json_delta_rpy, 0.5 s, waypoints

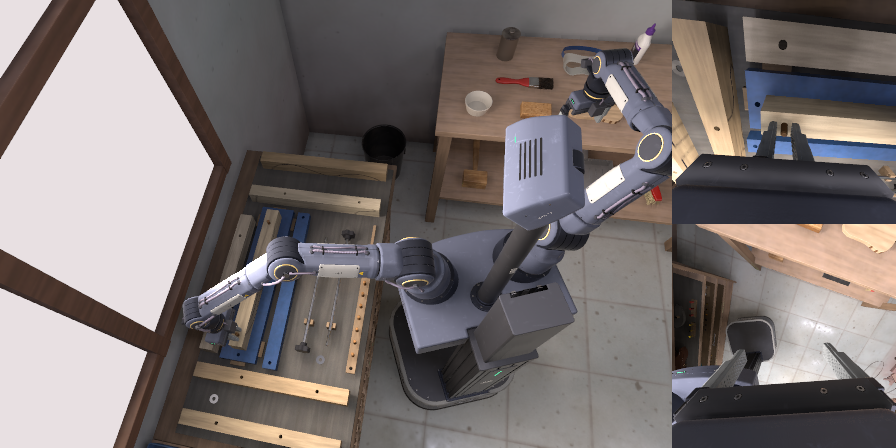R 355 -370 401, 0 0 -100, 0 -100 0, 110. L 56 760 108, -8 -20 -98, 93 -37 0, 20. Base. Camera -368 391 1517, 46 -1 -89, -20 -98 -9

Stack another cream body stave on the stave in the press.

{"right": {"position": {"x": 0.0, "y": 0.1, "z": 0.0}, "rotation": {"roll": 0.1, "pitch": 0.0, "yaw": 0.0}}, "left": {"position": {"x": -0.5, "y": -0.6, "z": 12.1}, "grip": 0.26}}
